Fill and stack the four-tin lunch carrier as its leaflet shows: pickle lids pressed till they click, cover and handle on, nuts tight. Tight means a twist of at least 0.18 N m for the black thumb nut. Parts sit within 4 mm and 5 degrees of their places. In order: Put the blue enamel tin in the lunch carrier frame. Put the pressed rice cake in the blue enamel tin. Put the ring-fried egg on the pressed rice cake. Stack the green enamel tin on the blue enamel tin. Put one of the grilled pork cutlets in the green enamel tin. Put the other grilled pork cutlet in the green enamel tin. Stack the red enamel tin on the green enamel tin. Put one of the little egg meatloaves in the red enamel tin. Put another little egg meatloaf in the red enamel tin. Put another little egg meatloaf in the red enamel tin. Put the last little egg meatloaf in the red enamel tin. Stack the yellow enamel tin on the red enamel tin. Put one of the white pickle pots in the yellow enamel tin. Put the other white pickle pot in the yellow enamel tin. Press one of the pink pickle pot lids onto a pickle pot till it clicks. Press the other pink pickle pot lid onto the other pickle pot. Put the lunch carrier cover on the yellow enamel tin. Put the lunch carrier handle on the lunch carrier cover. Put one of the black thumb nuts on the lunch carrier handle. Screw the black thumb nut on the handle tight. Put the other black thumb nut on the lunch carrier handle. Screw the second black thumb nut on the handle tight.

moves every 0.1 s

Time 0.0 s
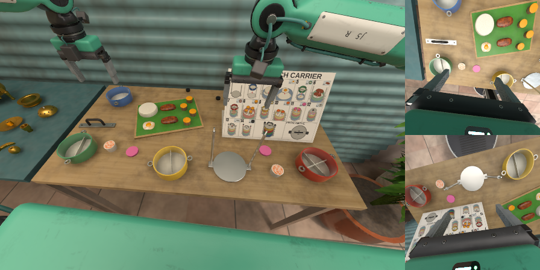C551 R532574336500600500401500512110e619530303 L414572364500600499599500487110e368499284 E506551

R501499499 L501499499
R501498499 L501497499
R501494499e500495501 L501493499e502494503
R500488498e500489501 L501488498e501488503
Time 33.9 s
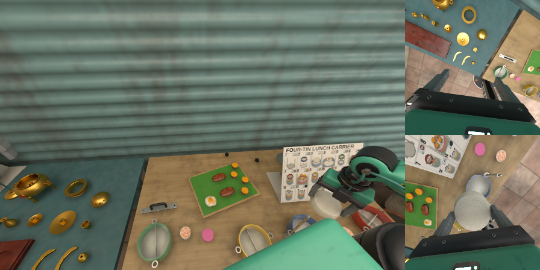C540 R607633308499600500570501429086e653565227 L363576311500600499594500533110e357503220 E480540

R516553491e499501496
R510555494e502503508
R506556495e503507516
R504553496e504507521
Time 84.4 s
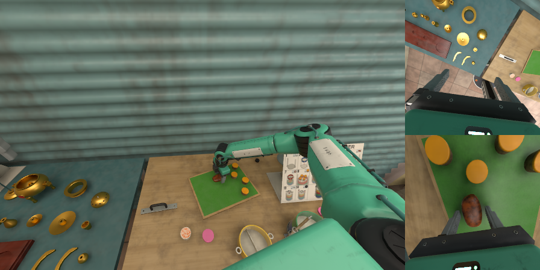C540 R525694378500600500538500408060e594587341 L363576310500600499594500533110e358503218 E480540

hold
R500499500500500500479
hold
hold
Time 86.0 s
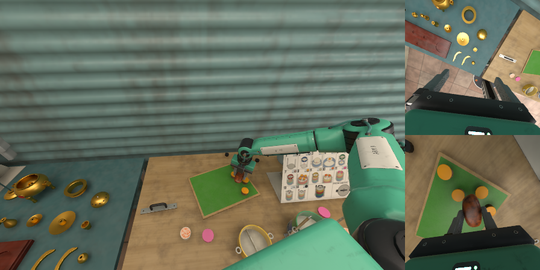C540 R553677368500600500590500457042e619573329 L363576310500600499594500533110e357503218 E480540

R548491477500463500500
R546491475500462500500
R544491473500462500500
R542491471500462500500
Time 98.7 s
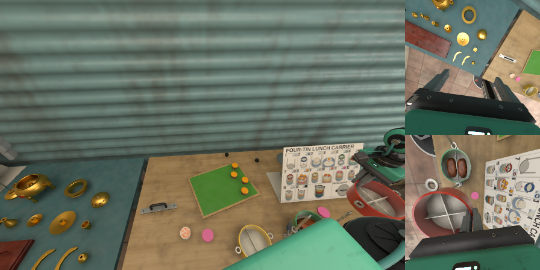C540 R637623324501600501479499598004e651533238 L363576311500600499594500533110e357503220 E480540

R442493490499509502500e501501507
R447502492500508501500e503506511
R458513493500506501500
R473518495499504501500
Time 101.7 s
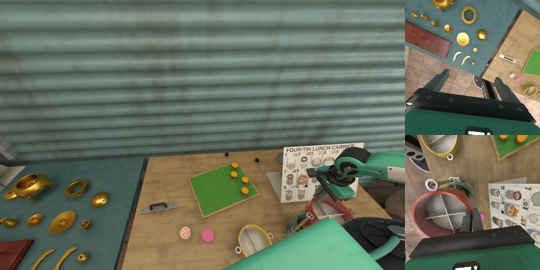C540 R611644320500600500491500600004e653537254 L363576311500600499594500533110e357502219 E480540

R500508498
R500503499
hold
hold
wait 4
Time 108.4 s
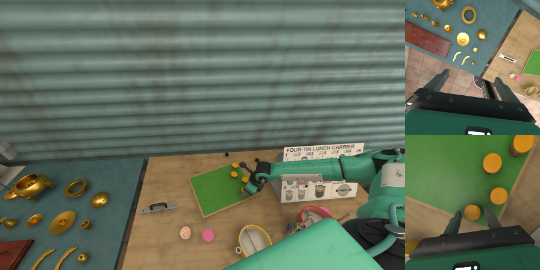C540 R557691355482598514560500580054e635585310 L363576311500600499594500533110e358502219 E480540

hold
R500499499
hold
R500498499
R500493499
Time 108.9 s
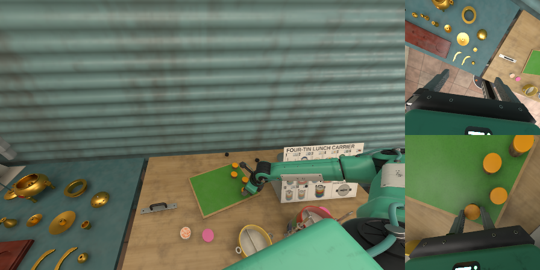C540 R557691354482598513560500580037e635584309 L363576311500600499594500533110e358502219 E480540

R500486498
R504475495
R509466491
R520462482
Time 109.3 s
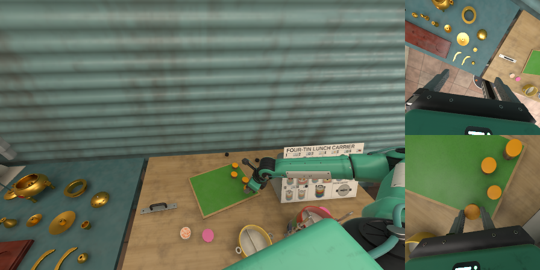C540 R559681353483598514560500580037e639579305 L363576310500600499594500533110e358502218 E480540

R530463473
R536467467
R537469465500501500500
R538470465
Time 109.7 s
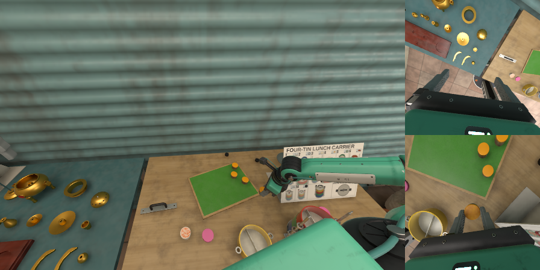C540 R574665339483597514561499579037e650563287 L363575311500600499594500533110e357502219 E480540

R537470466
R537470467e510460448
R538470466e506460443
R538473465499501501500e500461444
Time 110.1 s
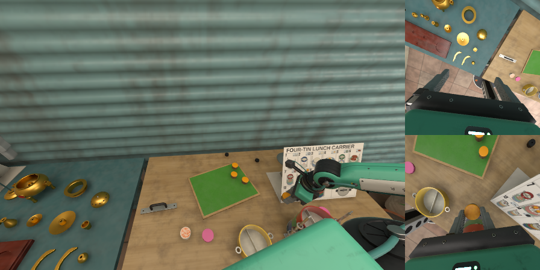C540 R591652325483597514561499579037e654544263 L363576311500600499594500533110e357503219 E480540

R538477465
R532489470
R525502478
R515510487
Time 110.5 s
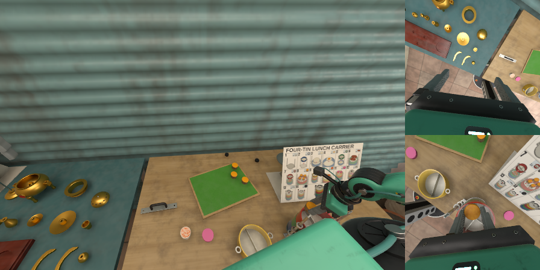C540 R605648312482597514562500579037e652531247 L363576311500600499594500533110e357503220 E480540

R506513494
R502509498
hold
hold
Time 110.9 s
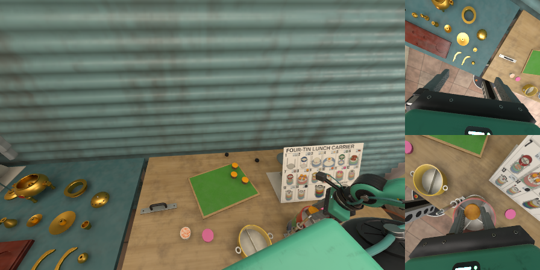C540 R606652311482597513562501579037e652532247 L363576311500600499594500533110e357503219 E480540

hold
hold
hold
hold
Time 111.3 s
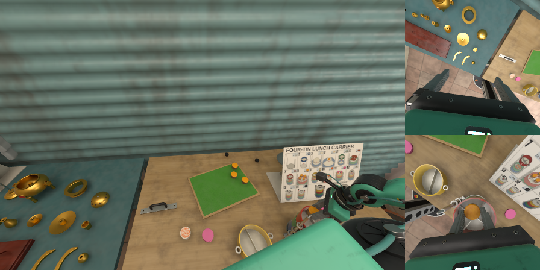C540 R606651311482597513562500579037e652532248 L363576311500600499594500533110e357503219 E480540

R500500499
hold
hold
hold
R500504499501500500500
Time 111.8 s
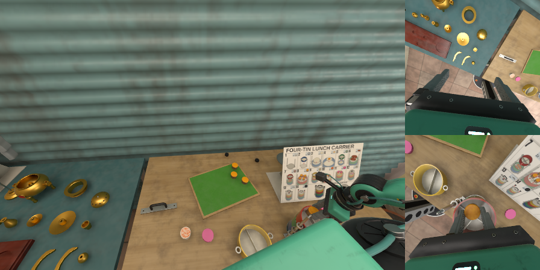C540 R606652311482597513562500579037e652532248 L363576311500600499594500533110e357503219 E480540

R499511498
R500516499501500499500
R501520499
R500520499
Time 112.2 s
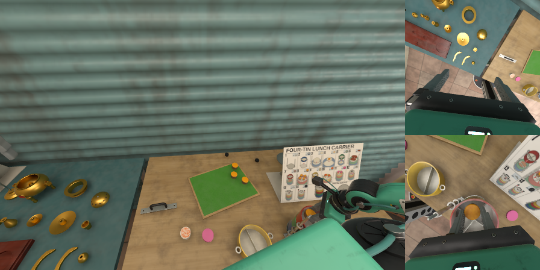C540 R606659311483597515562499579037e653536252 L363576311500600499594500533110e357503219 E480540

R500518499
R500514499
R500509499
R500503499
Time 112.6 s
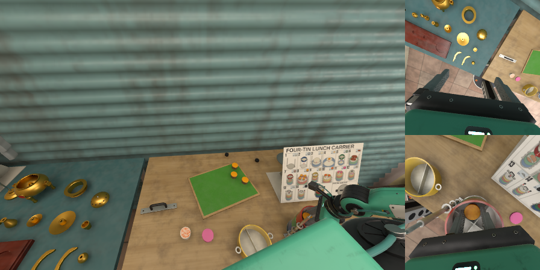C540 R606665311483597515562499579037e654540257 L363576311500600499594500533110e357503219 E480540

R500500499500500500510
R500499498500500500504
hold
hold
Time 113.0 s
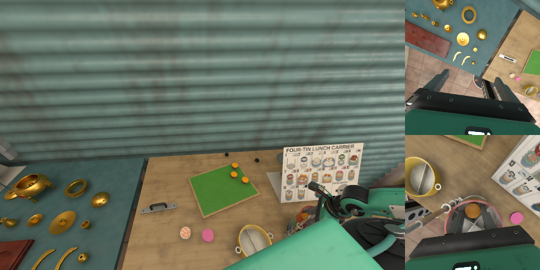C540 R606666310483597515562499579041e654540257 L363576311500600499594500533110e357503219 E480540

hold
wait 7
R499492499e500499493
R499484499
R500477500
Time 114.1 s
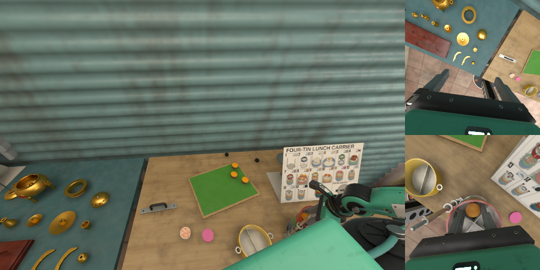C540 R606662310483597515562499579041e654538254 L363576311500600499594500533110e357503219 E480540

R498474502
R491479511499500498500
R482489522497500496500
R475502534495500494500
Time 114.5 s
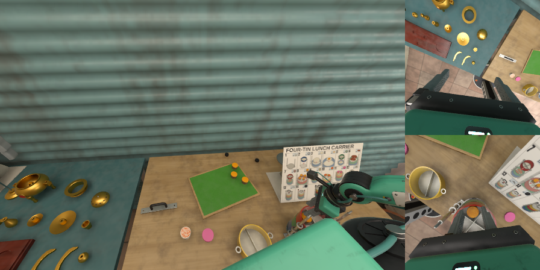C540 R602654316486598512562499579041e654538255 L363576311500600499594500533110e357503220 E480540

R470511542494500493513
R468515543494500493500
R467515543495500493500
R467514542495500492500
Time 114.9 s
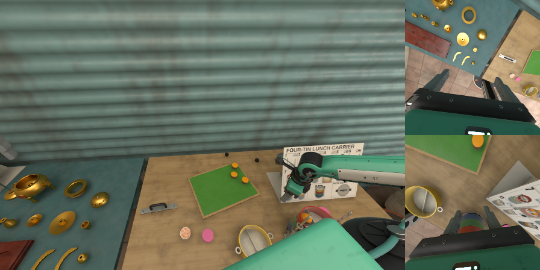C540 R588660335496600503562500579054e652557281 L363576311500600499594500533110e357502219 E480540

R466515543495499492500
R466515543495499493500
R466516544495500493500e462537556
R468518543495500492500e457532553
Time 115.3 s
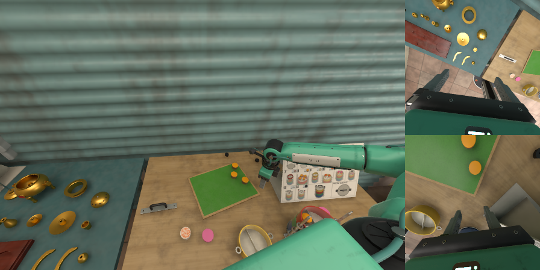C540 R574668355507600494561500579054e639576306 L363576311500600499594500533110e357502219 E480540

R469521541495499492500e453530549
R475527532496500494500
R481530524497500496500
R490526513
